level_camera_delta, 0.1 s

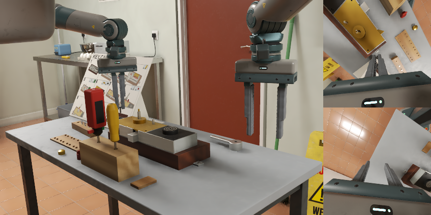R 228 273 833, 0 100 0, -88 0 47, 56. L -159 296 1257, 0 100 0, -98 0 -21, 8. Base. Camera 417, -1 24 97, 100 5 0

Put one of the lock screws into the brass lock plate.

R500500499500500500500 L538502482500500500492 B500500500
